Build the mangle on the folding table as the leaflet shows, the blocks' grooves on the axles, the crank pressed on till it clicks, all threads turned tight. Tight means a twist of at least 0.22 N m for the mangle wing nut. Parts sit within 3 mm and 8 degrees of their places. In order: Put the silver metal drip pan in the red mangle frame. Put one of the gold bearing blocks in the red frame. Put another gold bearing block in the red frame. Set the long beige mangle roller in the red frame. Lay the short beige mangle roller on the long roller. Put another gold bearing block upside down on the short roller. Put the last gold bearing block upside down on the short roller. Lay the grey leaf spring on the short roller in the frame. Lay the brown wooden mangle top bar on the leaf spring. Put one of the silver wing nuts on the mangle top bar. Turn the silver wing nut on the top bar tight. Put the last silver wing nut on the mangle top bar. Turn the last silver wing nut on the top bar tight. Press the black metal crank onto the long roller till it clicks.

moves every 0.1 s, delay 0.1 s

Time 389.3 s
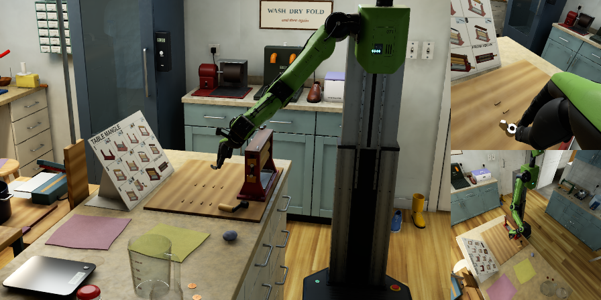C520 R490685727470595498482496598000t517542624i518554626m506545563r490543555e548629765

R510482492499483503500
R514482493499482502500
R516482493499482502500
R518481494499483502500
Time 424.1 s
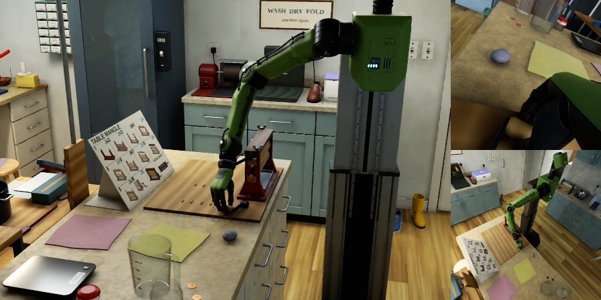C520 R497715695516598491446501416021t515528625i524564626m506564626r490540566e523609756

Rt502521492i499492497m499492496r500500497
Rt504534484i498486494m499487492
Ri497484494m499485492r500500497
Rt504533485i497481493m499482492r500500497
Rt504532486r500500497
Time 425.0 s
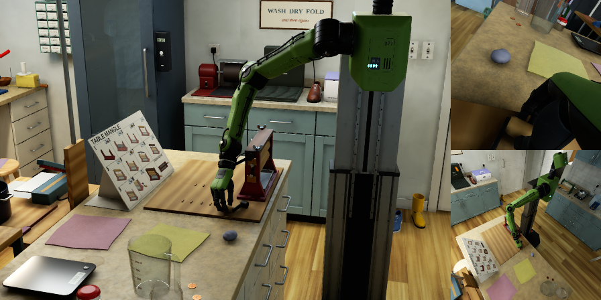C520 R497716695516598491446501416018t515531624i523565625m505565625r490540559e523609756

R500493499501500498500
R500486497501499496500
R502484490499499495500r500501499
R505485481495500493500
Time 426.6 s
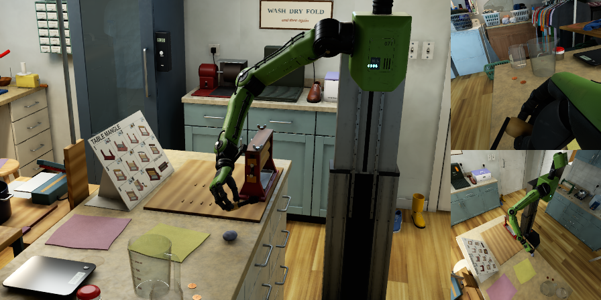C520 R502693653544573448431491428018t514531624i523565625m505564625r490542556e520613745

R501494491
hold
hold
hold
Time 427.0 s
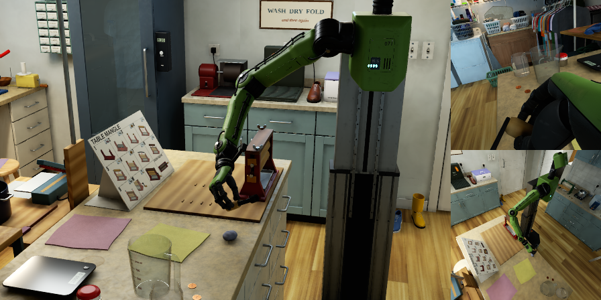C520 R502691650545570445430489429018t514531624i523565625m505564625r490542556e520614744

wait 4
Rt503533485r500501499 B500500499
B500500494
B500500486
B500500478
B500500471
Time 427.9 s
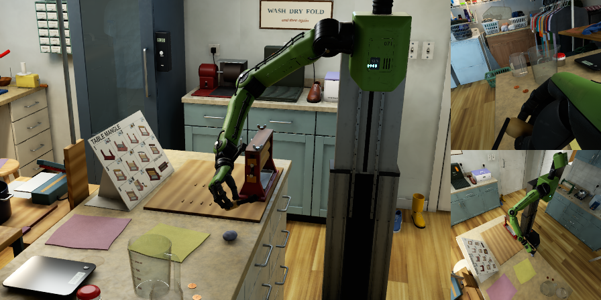C520 R500691653544570444429489431018t513531624i523564625m505564625r490543555e521614748

R500500502 B500500464
B500500457
B500500451
R500499500500500500500 B500500445
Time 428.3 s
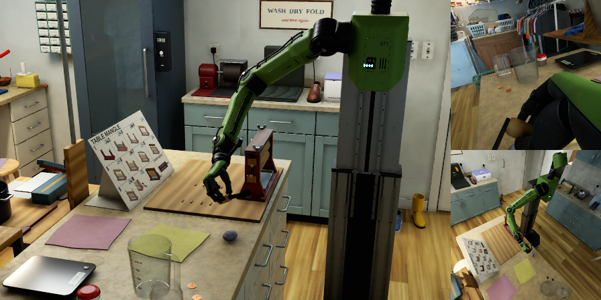C520 R494691668537570440421490439018t513531624i523564625m505564625r490543555e525614760

B500500439
B500500434
R500500501 B500500430
B500500426
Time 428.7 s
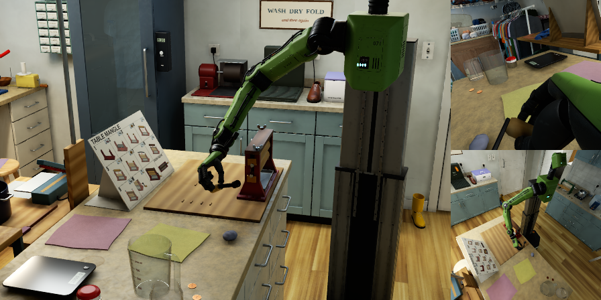C520 R486691693526570434412490454018t513531624i523564625m505564625r490543555e534614779

B500500421
B500500419
B500500416
B500500415
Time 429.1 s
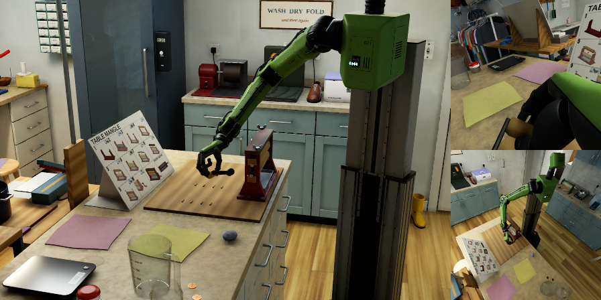C520 R483691727510570430403490476018t513531624i523564625m505564625r490543555e550614799

B500500414
B500500413
B500500413
B500500414
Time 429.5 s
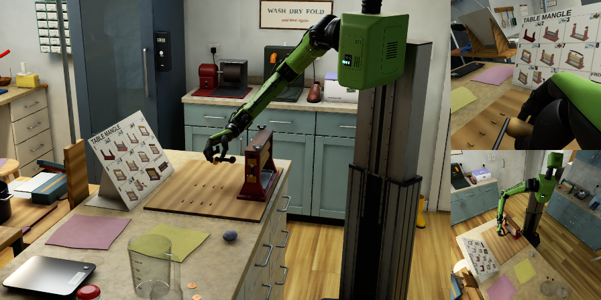C520 R489691763492570429401490501018t513531624i523564625m505564625r490543555e572614816

B500500415
B500500417
B500500420
B500500424
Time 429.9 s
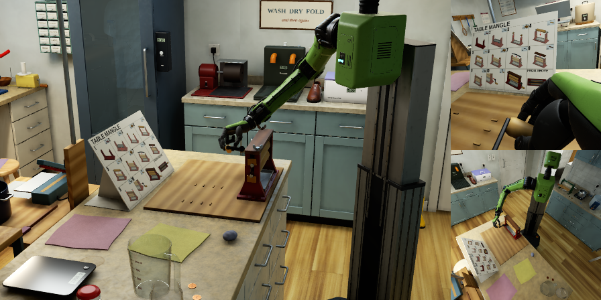C520 R504691795475570434404490525018t513531624i523564625m505565625r490543555e597614827

B500500428
B500500432
B500500437
B500500443
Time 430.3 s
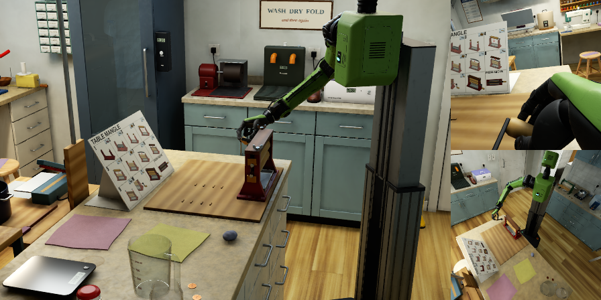C520 R522691819461570440411490545018t513531624i523564625m505565625r490543555e619614831

R500499499 B500500450
B500500455
Rt505533486i498481493 B500500462
B500500469
